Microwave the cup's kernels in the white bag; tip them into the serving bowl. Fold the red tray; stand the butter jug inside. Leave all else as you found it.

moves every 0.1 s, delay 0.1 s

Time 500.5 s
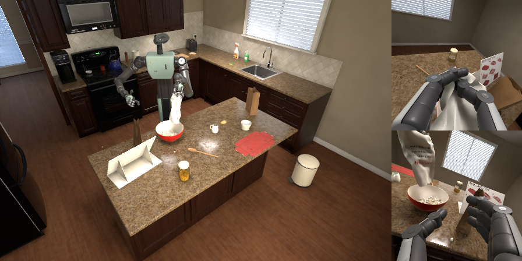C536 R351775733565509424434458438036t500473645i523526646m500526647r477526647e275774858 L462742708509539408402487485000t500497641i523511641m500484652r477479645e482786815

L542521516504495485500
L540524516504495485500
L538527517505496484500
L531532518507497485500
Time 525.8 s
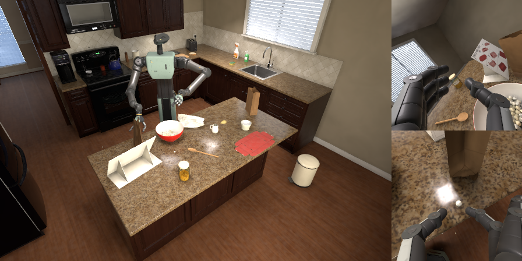C536 R360834702509579439403494478033t500473645i523599632m500524646r477601630e316787818 L452761703480500402425564515029t500524644i523477646m500478646r477478646e526726808

hold
Ri500503498
hold
R498499501i500504496
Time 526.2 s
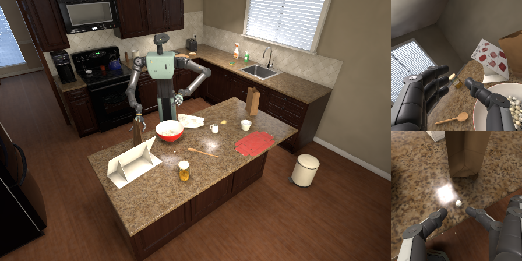C536 R360834702509579439403494478033t500473645i523598633m500524646r477601631e316787818 L452761703480500402425564515029t500524644i523477646m500478646r477478646e526726808

R497499501
hold
hold
hold
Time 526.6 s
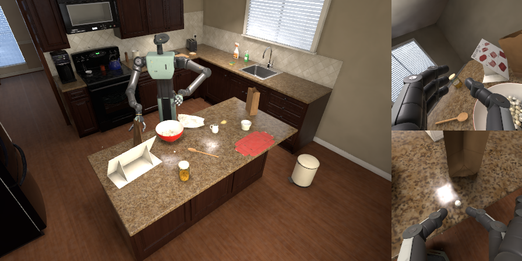C536 R360834702509579439403494478033t500473645i523602629m500524646r477601631e316787818 L452761703480500402425564515029t500524644i523477646m500478646r477478646e526726808

R500509494e502495492
R500518488e505493487
R499521485
R500520486
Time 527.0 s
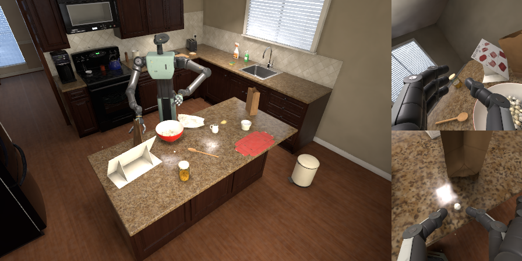C536 R360838699509579439403494478033t500473645i523602629m500524646r477601631e317786815 L452761703480500402425564515029t500524644i523477646m500478646r477478646e526726808

R500511492
hold
R499498502
hold
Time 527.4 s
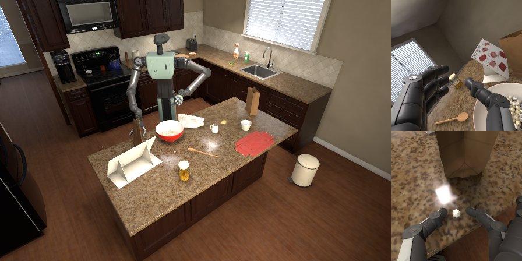C536 R360844695509579439403494478033t500473645i523602629m500524646r477601631e320785812 L452761703480500402425564516029t500524644i523477646m500478646r477478646e526726808

hold
R499501501
R500503501
R500504501
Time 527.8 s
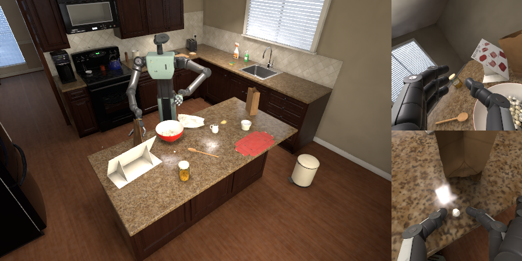C536 R359844695509579439403494478033t500474645i523602629m500524646r477601631e319785812 L452761703480500402425564515029t500524644i523477646m500478646r477478646e526726808

R499499502
hold
hold
hold
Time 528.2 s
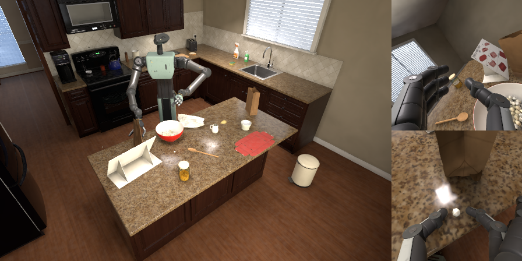C536 R360844695509579439403494478033t500474645i523602629m500524646r477601631e320785812 L452761703480500402425564516029t500524644i523477646m500478646r477478646e526726808

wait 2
Rt500501500r500502498
R500499501t500505500m500497501
Rm500496501
Rt500505500m500495500r500502498
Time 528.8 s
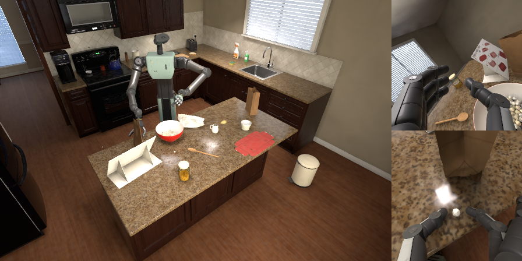C536 R360844695509579439403494478032t500475645i523602629m500524646r477601631e320785812 L452761703480500402425564515029t500524644i523477646m500478646r477478646e526726808

Rt500505500m500494500
Rt500505500m500494500
Rt500505500m500495500
Rt500505500m500494500
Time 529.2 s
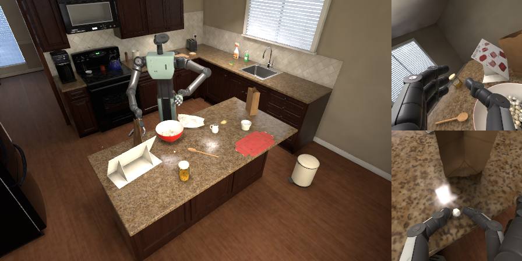C536 R360844695509579439403494478019t500481645i523602629m500518647r477600632e320785812 L452761703480500402425564515029t500524644i523477646m500478646r477478646e526726808

Rt500505500m500494500
Rt500505500m500494500
Rt500505500m500494500
Rt500505500m500494500
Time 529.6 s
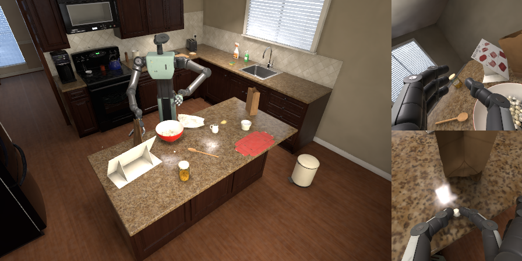C536 R360844695509579439403494478007t500486645i523602629m500511647r477600632e320785812 L452761703480500402425564515029t500524644i523477646m500478646r477478646e526726808

Rt500505500m500494500
Rt500505500m500494499
Rt500505500m500493499
Rt500506500
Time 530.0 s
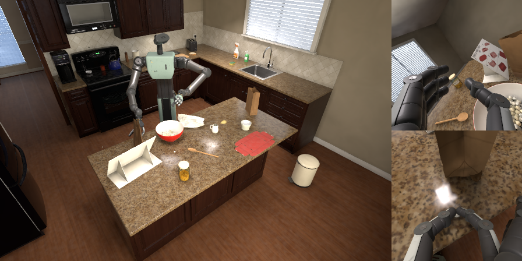C536 R360844695509579439403494478000t500491645i523602629m500506647r477600632e320785812 L452761703480500402425564515029t500524644i523477646m500478646r477478646e526726808

Rt500506499
Rt500504498m500494497
Rt500507497i500497503m500488495r500499500
Ri500495504r500497502
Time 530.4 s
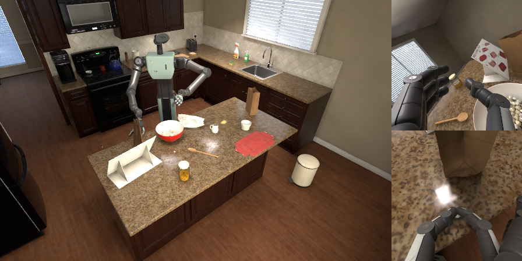C536 R360844695509579439403494478000t500493646i523602629m500506649r477600632e320785812 L452761703480500402425564515029t500524644i523477646m500478646r477478646e526726808

Ri500494505r500497503
Ri500494505r500499501
R499495502i500494505r500499500
R499488503i500493505r500499501
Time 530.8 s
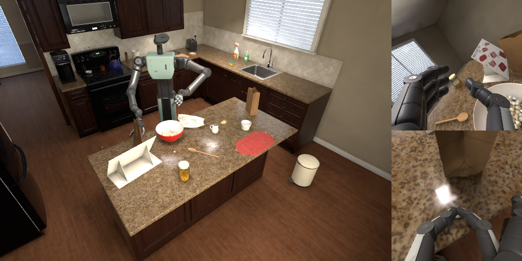C536 R360844695509579439403494478000t500493646i523597634m500505648r477595636e320785812 L452761703480500402425564515029t500524644i523477646m500478646r477478646e526726808

R498483506r500499501
R498483508r500497502
R498483509i500497502r500499500
R498483509i500496502
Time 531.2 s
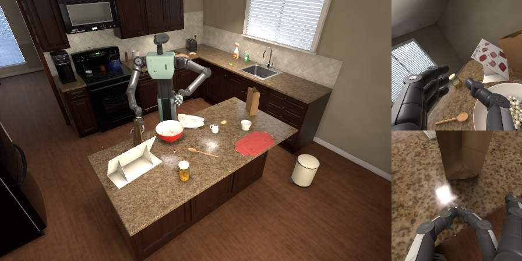C536 R359838697509579439403494478000t500493646i523590639m500505649r477593637e318786814 L452761703480500402425564516029t500524644i523477646m500478646r477478646e526726808

R498487507t500502499i500499501m500499498r500499501
R499494504t500501499i500506496r500502499
R500498502i500510493m500499498r500505496
Ri500510492m500497498r500507494
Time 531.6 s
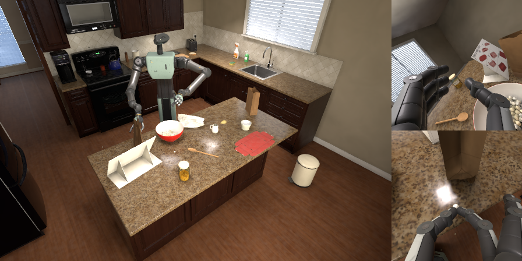C536 R359833699509579439403494478000t500493646i523590639m500507648r477593637e317786816 L452761703480500402425564515029t500524644i523477646m500478646r477478646e526726808

Rt500503498m500495497
Ri500503498m500494497r500502498
Rt500504498i500499501m500493497r500498501
Ri500496503m500493497r500496503
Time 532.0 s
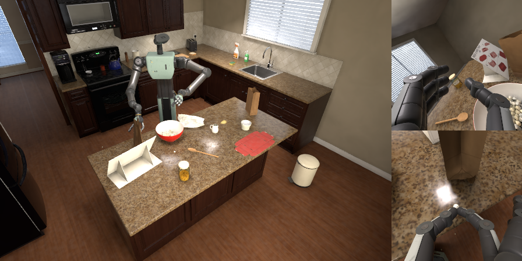C536 R359833699509579439403494478000t500493645i523599632m500507647r477599632e317786816 L452761703480500402425564516029t500524644i523477646m500478646r477478646e526726808

Ri500494504
Ri500495504r500497502
Ri500496503r500497503
Rt500503498r500497503
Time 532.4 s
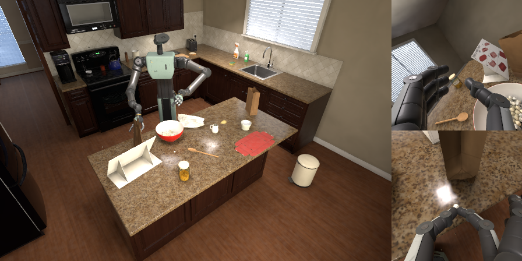C536 R359833699509579439403494478000t500493645i523594636m500507647r477595635e317786816 L452761703480500402425564516029t500524644i523477646m500478646r477478646e526726808

Rr500497503
Ri500499501m500494497r500498501
Rr500501499
Rt500503499
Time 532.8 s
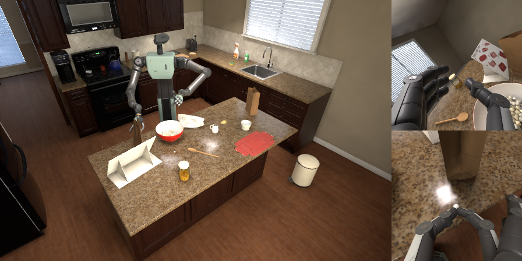C536 R359833699509579439403494478000t500493644i523592638m500507647r477592638e317786816 L452761703480500402425564515029t500524644i523477646m500478646r477478646e526726808

Rt500502499r500499500
Rm500495498
Rr500498501
hold
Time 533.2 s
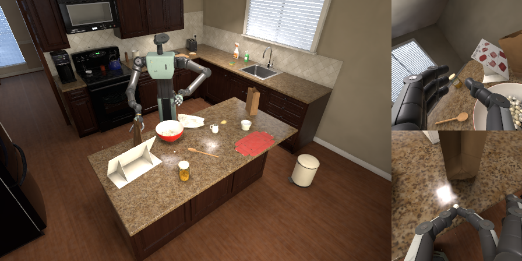C536 R359833699509579439403494478000t500493645i523591638m500507647r477591638e317786816 L452761703480500402425564515029t500524644i523477646m500478646r477478646e526726808

hold
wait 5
R497473509493501497500e486502511 L500488502500500504500t500502500i500499500m500498500r500498500
R494448517487501495500t500502498m500496498e473505524 L502477502500500509500t500505500i500495500m500494500r500494500
R491438521484501494500e472504527 L502471503499500510500
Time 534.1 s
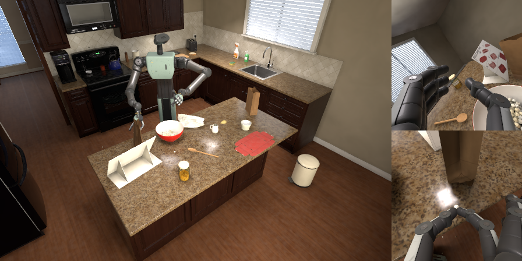C536 R358826701510574434402495479000t500492644i523591638m500507647r477591638e314787818 L452758703480499402422561516030t500525644i523476646m500477646r477477646e526725808

R492438521484501494500e475502525 L501471503499500510500
R493438519484501494500t500502499e478499521 L501473502500499511500
R493438515484501494500e479498518 L502473500500499511500
R493438510485501495500e483496512 L502474500499500510500
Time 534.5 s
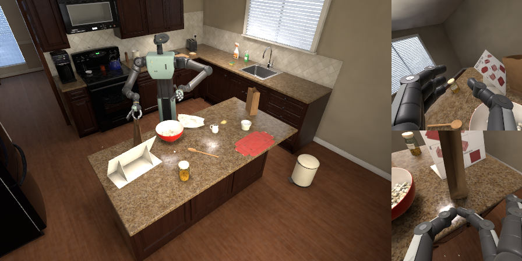C536 R355798710515555418402498481000t500492644i523591638m500506646r477591638e303788830 L453746703481496402413548515039t500529644i523472646m500472646r477472646e529722811

R493438505485501496500t500502499e487494505 L503474501499500510500
R494437500485501496500e491493498 L503473501500500510500
R494437496485501497500e494493493 L502473502500500510500
R493435493485501497500e497492489 L502472502499500510500
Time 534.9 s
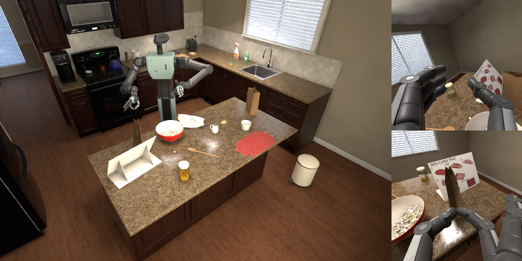C536 R353771711516535408401500483000t500492644i523591638m500506646r477591638e296786833 L455734703482493402407534515039t500529644i523472646m500472646r477472646e531719814

R494437493485500497500e498492487 L502474501499500510500
R494437493485500497500e499491485 L502473501500500510500
R494438493485501498500e501491483 L501473502500500510500
R493435493485501498500e503490481 L501472502499499511500
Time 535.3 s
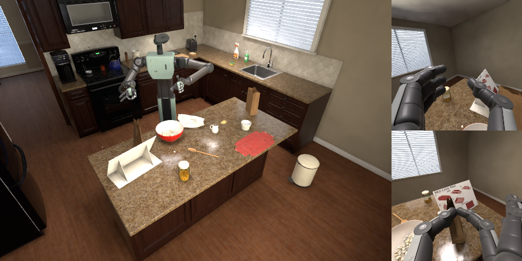C536 R350743707516513402401500484000t500492644i523591638m500506646r477591638e295782828 L456723703484489402403519514039t500529644i523472646m500472646r477472646e532716816

R494437493485501497500e505490480 L502473502499499510500
R493437493485501497500e506489479 L502474502500500510500
R494441494486501498500e507489479 L502475502500500510500e501500502
R496464497492501498500e505493487 L501484502e500504500
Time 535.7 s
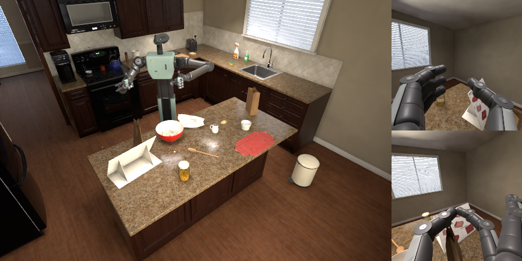C536 R347718704515493401401500485000t500492644i523591638m500506646r477591638e296777819 L456713703486487402401505514039t500529644i523472646m500472646r477472646e533713817

R499488500497500499500
Rt500501499
hold
hold
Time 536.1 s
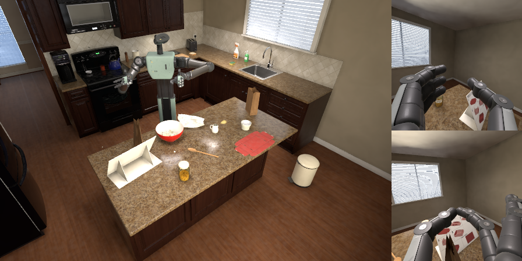C536 R347709703514486402401500486000t500492644i523591638m500506646r477591638e297775816 L457709703487486402401500513039t500529644i523472646m500472646r477472646e533714818

Rt500502499
hold
L499498502
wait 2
L499499501500500501500
hold
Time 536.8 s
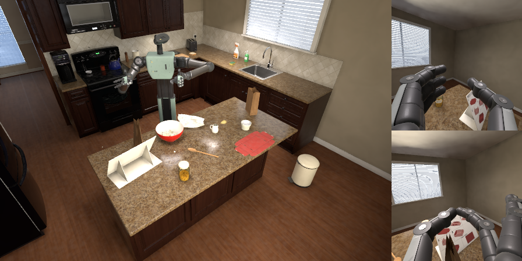C536 R347709703514486402401500486000t500491644i523591638m500506646r477591638e297776816 L457709704487486402401501513039t500529644i523472646m500472646r477472646e533714818

Rt500499501i500499501m500500501r500499501
Rt500485505i500495503m500518506r500495503
Rt500458508i500490505m500545507r500489506
Rt500444503i500489506m500553503r500486507
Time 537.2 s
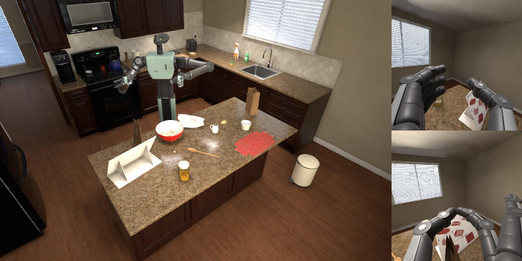C536 R347709703514486402401500486003t500489645i523590639m500510648r477590639e297776816 L457709703487486402401500513039t500529644i523472646m500472646r477472646e533714817

Rt500450499i500488506m500546497r500488506
Rt500466494i500491504m500527495
Rt500480494m500514496
Rt500488495m500508496
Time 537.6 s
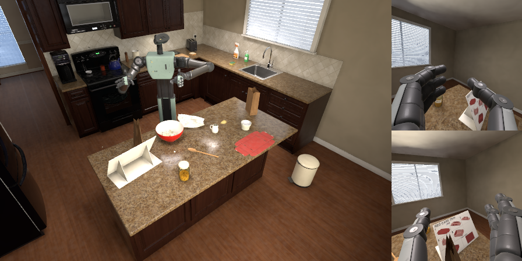C536 R347709703514486402401500486115t500434649i523576646m500566651r477576646e297776816 L457709703487486402401500513039t500529644i523472646m500472646r477472646e533714817

Rm500505497
Rt500496498m500504498 Le500505498
Rt500499499m500502499 L499499502e499514498
Rt500501500m500500499 Le499521498
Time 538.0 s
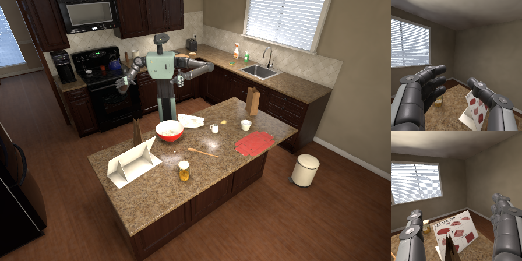C536 R346709703514486402401500486126t500423645i523574647m500574647r477574647e297776816 L457709703487486402401500513039t500529644i523472646m500472646r477472646e533715817

Le498523500
Le498524500
Le497524499
L500499502e496524498
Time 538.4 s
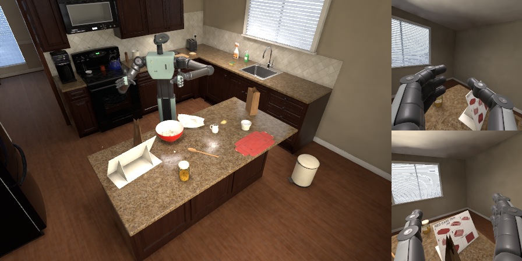C536 R347709703514486402401500486126t500424645i523574647m500573647r477574647e297776816 L456709703487486402401500513039t500529644i523472646m500472646r477472646e533725817

Le495524498
Le494524498
Le493524498
Le491527498
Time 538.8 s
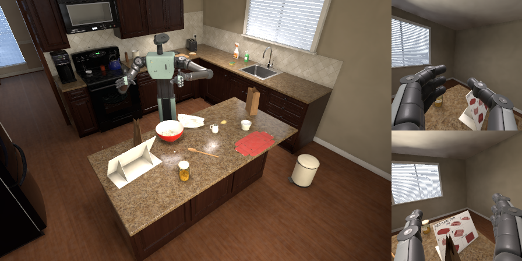C536 R346709703514486402401500486126t500424645i523574647m500574647r477574647e297776816 L456709704487486402401500513039t500529644i523472646m500472646r477472646e532735817

L500499501e489530498
Le488529498
Le486530498
L500498502e483531497
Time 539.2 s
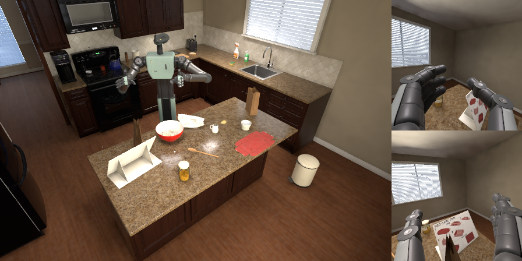C536 R347709703514486402401500486126t500424645i523574647m500574647r477574647e297776816 L456709703486486402401500514039t500529644i523472646m500472646r477472646e528747817

Le481532497
Le478532497
L500499501e476531497
L501499501e483521498
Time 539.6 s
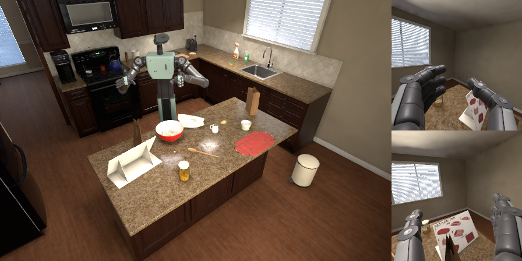C536 R347709703514486402401500486126t500424645i523574647m500574647r477574647e297776816 L456709704486486402401500514039t500529644i523472646m500472646r477472646e520760817

Le492508499
hold
L500499502
hold
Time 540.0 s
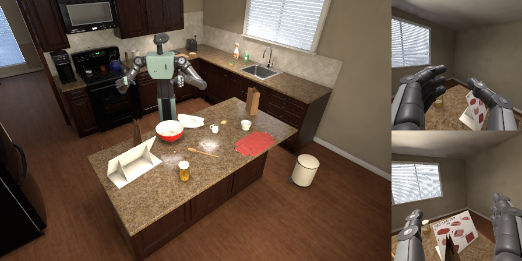C536 R346709703514486402401500486126t500424645i523574647m500574647r477574647e297775816 L457709703486486402401500514039t500529644i523472646m500472646r477472646e516765817

hold
B500497504
B500493511
B500487520
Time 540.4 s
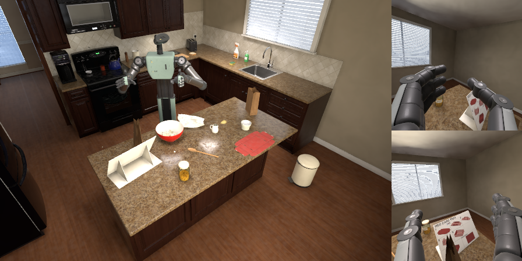C536 R348709703515486402401500485126t500424645i523574647m500574647r477574647e297776816 L458709704487486402401500513039t500529644i523472646m500472646r477472646e516765817

B499482528
B499477536
B500473543
B501469549
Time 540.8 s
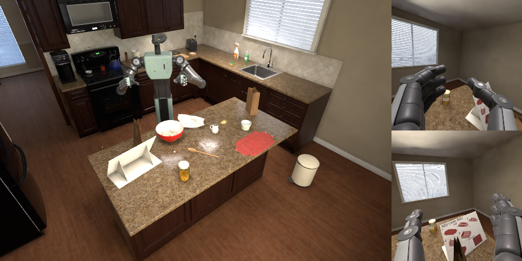C536 R356709699524486404403500476126t500424645i523574647m500574647r477574647e296776808 L465709710496486401400500504039t500529644i523472646m500472646r477472646e513765827

B500464556
B500461562
B501457567
B501454572
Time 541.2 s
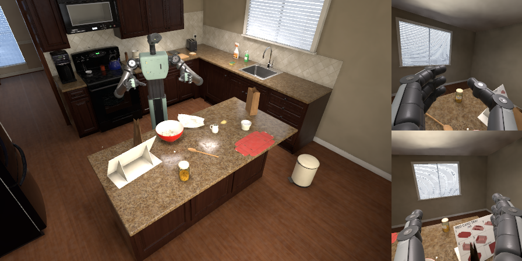C536 R373709693541486410409500459126t500424645i523574647m500574647r477574647e294776791 L479709723514486402401500486039t500529644i523472646m500472646r477472646e506765845

B501453574
B501451578
B502449580
B502448582
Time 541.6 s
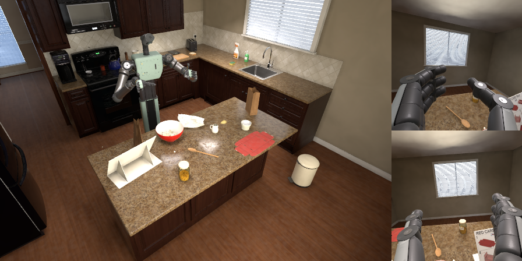C536 R396709690560486422421500439126t500424645i523574647m500574647r477574647e297776767 L492709744536486408407500464039t500529644i523472646m500472646r477472646e491765868

B502448582
B501448582
B501449580
B502450578
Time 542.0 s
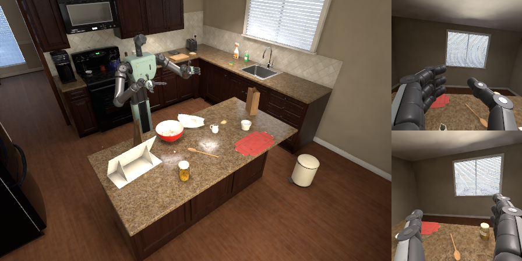C536 R421709692578486439438500421126t500424645i523574647m500574647r477574647e306776743 L501709768558486420419500442039t500529644i523472646m500472646r477472646e468765889

B502452576
B501455572
B501457568
B501459564
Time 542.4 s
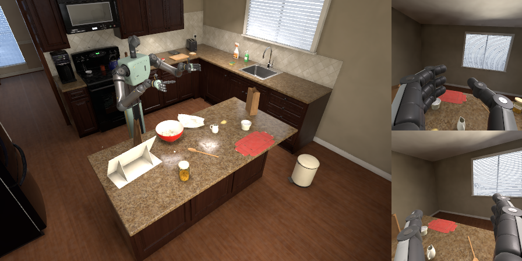C536 R443709700590486458458500409126t500424645i523574647m500574647r477574647e320776723 L503709792575486435434500425039t500529644i523472646m500472646r477472646e444765903

B500463558
B500468551
B500472545
B500477538
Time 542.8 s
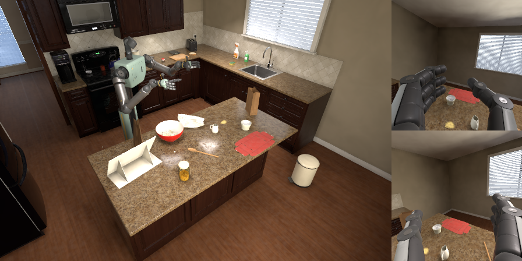C536 R458709709596486474474500403126t500424645i523574647m500574647r477574647e334776710 L501709810585486448448501415039t500529644i523472646m500472646r477472646e423765909

B499481530
B499486522
B500491514
B500496506
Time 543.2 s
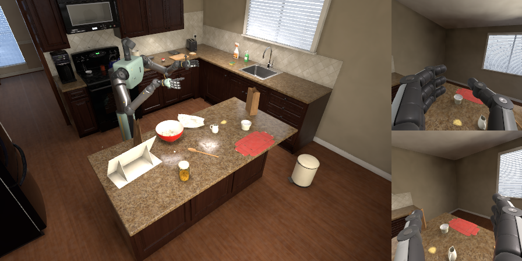C536 R465709714597486482482500402126t500424645i523574647m500574647r477574647e342776704 L500709819589486456456500410039t500529644i523472646m500472646r477472646e412765911

B497499503
B493498507
B487496513
B481494518
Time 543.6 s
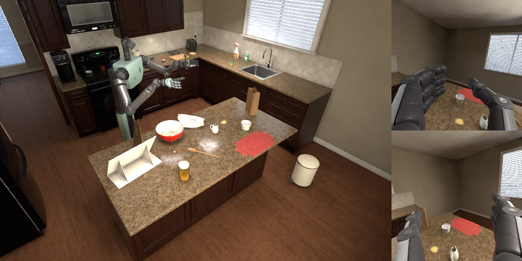C536 R466709716598486484484500401126t500424645i523574647m500574647r477574647e342776704 L499709821589486457457500410039t500529644i523472646m500472646r477472646e408765912

B475492524
B470490529
B465488535
B461487539
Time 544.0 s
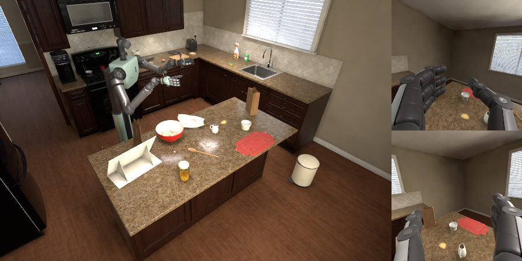C536 R461709729599486492492500400126t500424645i523574647m500574647r477574647e340776706 L485709837593486465465500406039t500529644i523472646m500472646r477472646e391765919

B456485544
B452484548
B448482553
B444480556
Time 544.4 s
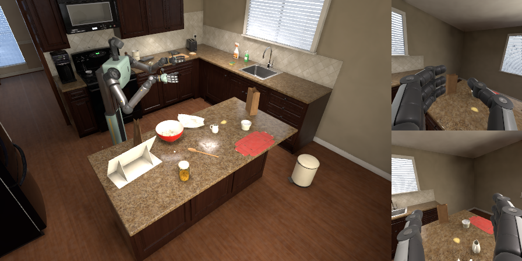C536 R452709750599486506506500400126t500424645i523574647m500574647r477574647e335776710 L461709860597486478478500402039t500529644i523472646m500472646r477472646e357765927

B441479559
B438478561
B436477564
B434476567
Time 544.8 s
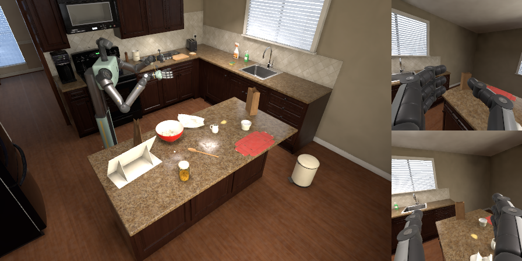C536 R434709775596486524524500403126t500424645i523574647m500574647r477574647e328776714 L423709884599486496496500400039t500529644i523472646m500472646r477472646e311765932

B433476568
B432475568
B432475568
B431475570
